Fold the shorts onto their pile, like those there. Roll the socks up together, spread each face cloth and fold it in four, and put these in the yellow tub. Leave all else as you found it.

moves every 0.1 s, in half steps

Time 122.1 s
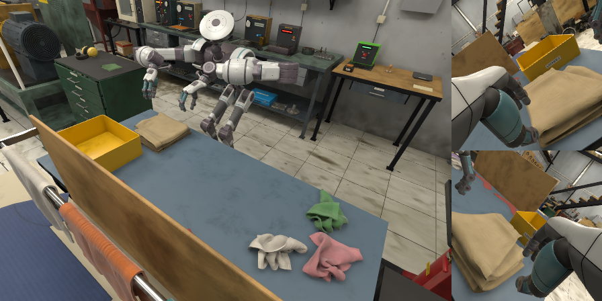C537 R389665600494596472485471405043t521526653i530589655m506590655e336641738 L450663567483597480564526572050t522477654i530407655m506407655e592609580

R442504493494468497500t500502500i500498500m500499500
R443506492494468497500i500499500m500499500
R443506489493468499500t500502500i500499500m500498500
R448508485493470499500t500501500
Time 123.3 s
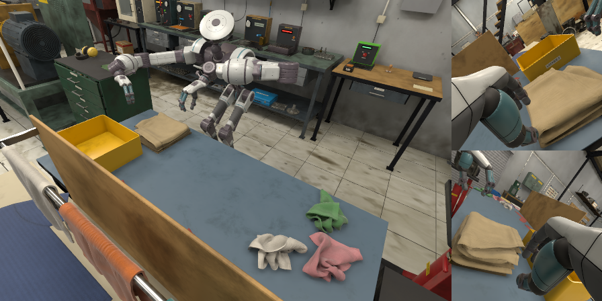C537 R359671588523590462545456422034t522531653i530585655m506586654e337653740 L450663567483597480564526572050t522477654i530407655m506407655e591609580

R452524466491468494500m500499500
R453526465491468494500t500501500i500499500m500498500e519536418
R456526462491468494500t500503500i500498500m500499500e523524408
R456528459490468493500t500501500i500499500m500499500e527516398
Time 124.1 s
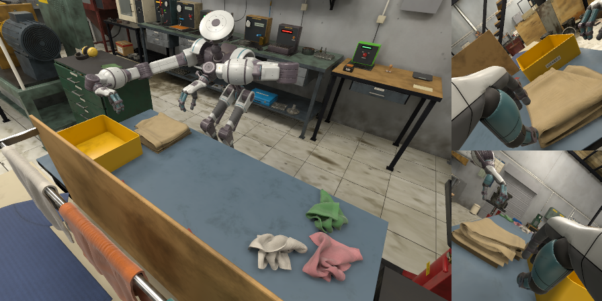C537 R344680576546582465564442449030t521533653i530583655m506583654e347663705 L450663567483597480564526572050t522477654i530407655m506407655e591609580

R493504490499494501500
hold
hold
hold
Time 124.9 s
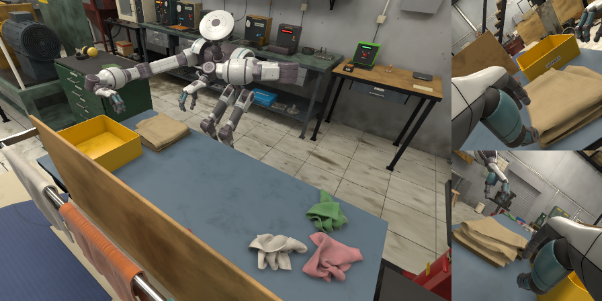C537 R348680574544584468568446450033t521532653i530585655m506585654e348661701 L450663567483597480564526572050t522477654i530407655m506407655e592609580

R565496482509500514500t500498500m500501500e493486507
R573496480511500517500t500497500i500503500m500503500e494480503
R576498480511500517500t500499500i500502500m500501500e497478497
R573498480513500515500t500496500i500504500m500504500e501478493
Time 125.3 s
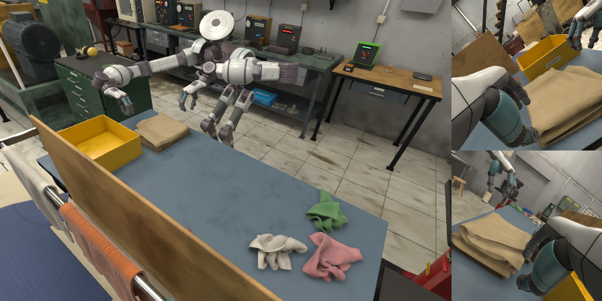C537 R362680570533591475573458446038t521529653i530587655m506587654e347658702 L450663567483597480564526572050t522477654i530407655m506407655e592609580

R569498481511500514500t500499500i500501500m500501500e503480489
R562496483511500514500t500496500i500504500m500504500e504478482
R559500483509500514500t501499500i500501500m500501500e504478482
R555500484509500514500t501495500i500504500m500504500
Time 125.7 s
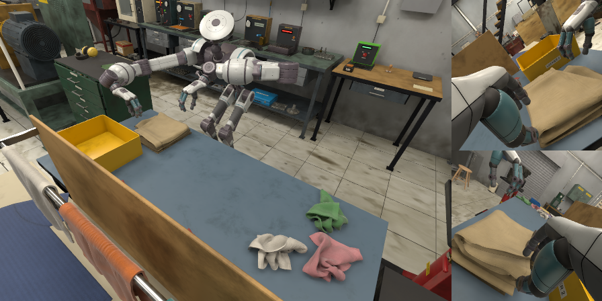C537 R374680566524595482577470443044t521526653i530590655m506590655e348654698 L450663567483597480564526572050t522477654i530407655m506407655e591609580

R552506487510500513500
R549514487510500513500t500497500
R547526487510500513500
R540534488507500510500
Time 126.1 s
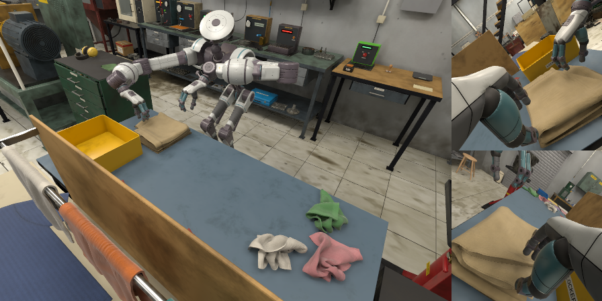C537 R384684564515598489579481441050t522523653i530593655m506593655e350651694 L450663567483597480564526572050t522477654i530407655m506407655e591609580

R528534491504500507500e506496489
R516530496501500504500e503500494
R507524499
R500522500500500500500
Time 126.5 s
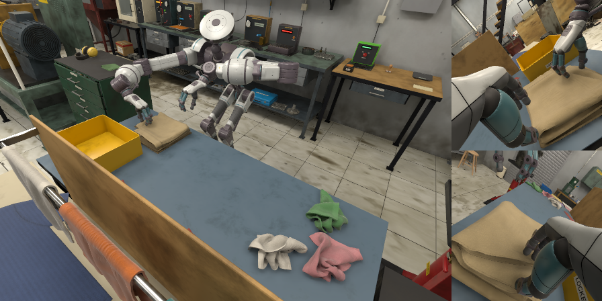C537 R386689563512599490579484441050t522523653i530593655m506593655e350651692 L450663567483597480564526572050t522477654i530407655m506407655e591609580

R500520500
R500516500
R500516500
R499518499
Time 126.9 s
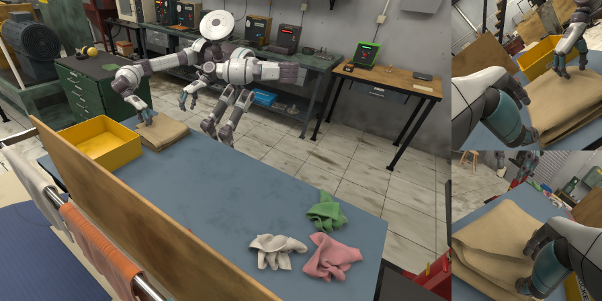C537 R386691564512599490579485441049t521524653i530593655m506593655e351652692 L450662568483596480564526572050t522477654i530407655m506407655e591609580

R499518499
hold
Rt500498501
R501518499
Rt501497501
hold
R499518499500500497500t501497500
R499518499501500499500
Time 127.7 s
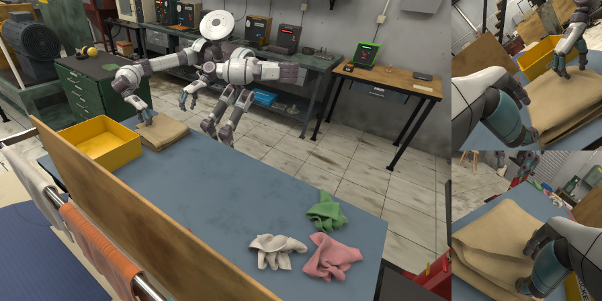C537 R386691564511599491579486441049t521524653i530593655m506593655e351652692 L450663568483596480564526572050t522477654i530407655m506407655e592609580

R500516497503500500500
R501514499503500503500t501496501
R501512499504500504500t501496501
R501510499504500504500t501496501
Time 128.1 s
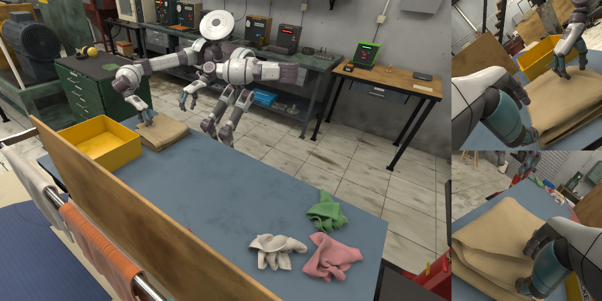C537 R386691563508599493580489440049t521524653i530593655m506593654e351650691 L450663567483597480564526572050t522477654i530407655m506407655e592609580

R500510497504500504500
R500508500504500504500
hold
R500506500503500503500m501500500
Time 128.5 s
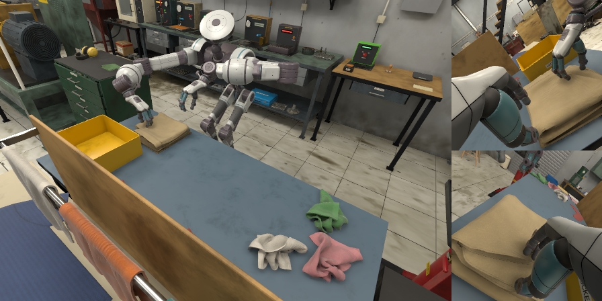C537 R386691563505600496580494440051t522522654i530593654m506593654e352649689 L450663567483597480564526572050t522477654i530407655m506407655e592609580

hold
Ri499500500
Rm500501500
hold
Rt500499499i500501500
Rt499502499i500499500m500499500
Rt500504499i500498500
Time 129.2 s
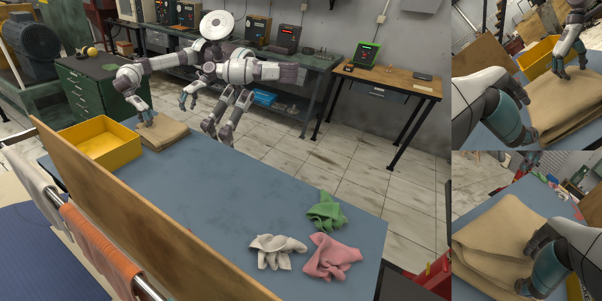C537 R386691563504600496580494440051t522521653i529593654m506593654e352648689 L450663567483597480564526572050t522477654i530407655m506407655e592609580

R500504500t500513499i500493499m500497500
R501504499t501522496i500487498m500494499
Rt502528493i500482496m500491498
R503504497t502523494i500484496m500490498
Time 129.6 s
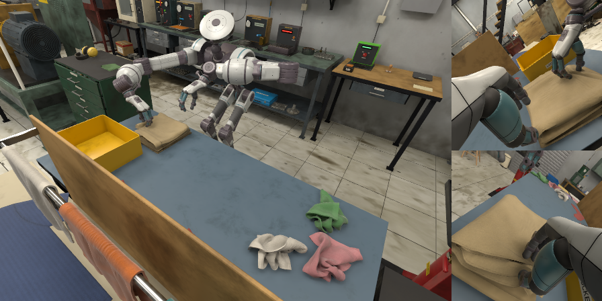C537 R387691563504600496580494440021t523543649i529580652m506587653e352648689 L450663567483597480564526572050t522477654i530407655m506407655e592609580

Rt501514496i500488497m500491498
R503502497t500507498m500493499
R503504497t500507499i500492499m500495500
R504504496m500495500
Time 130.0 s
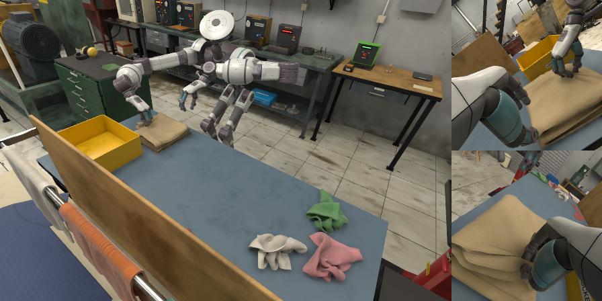C537 R387691563504600496580495440007t523550648i529575652m506579652e352648688 L450663567483597480564526572050t522477654i530407655m506407655e591609580

Rt500508498i500491498m500495499
R504504496i500491498m500495499
Rt501510497i500490497m500495499
R504506496t501511496i500490497m500495499
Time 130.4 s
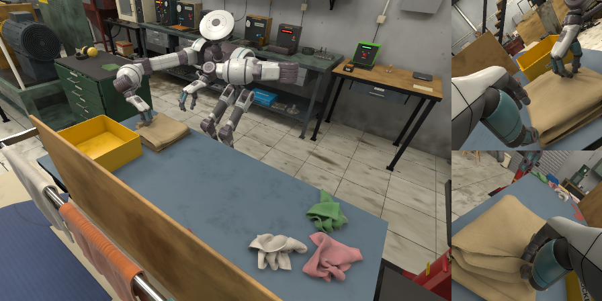C537 R388691562504600496580495440005t523549649i530573653m506576652e353648688 L450663567483597480564526572050t522477654i530407655m506407655e591609580

R504506496t501514495i500488496m500494498
R506506497t501517494i500487495m500494498
R506506497i499487495m500494498
Rt502518493i499486495m500493498
